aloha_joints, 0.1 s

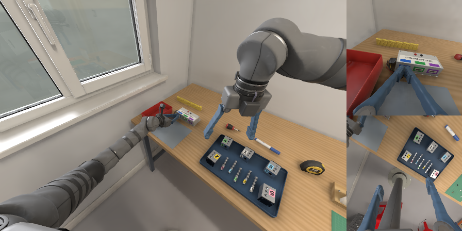R joints 107 37 -84 119 -111 121 -146, 399 -115 315, 0 0 -100, 15 -99 0, 124. L joints 36 22 -39 72 -135 29 -24, 763 104 36, 77 -50 -38, -54 -84 0, 0. Camera 102 14 634, 74 13 -66, 17 -99 0
[0.624, 0.379, -0.674, 1.261, -2.362, 0.507, -0.417, 0.00, 1.864, 0.651, -1.459, 2.080, -1.943, 2.106, -2.543, 1.00]

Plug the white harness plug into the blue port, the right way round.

[0.647, 0.353, -0.682, 1.207, -2.324, 0.469, -0.446, 0.00, 1.863, 0.653, -1.461, 2.077, -1.944, 2.105, -2.547, 1.00]
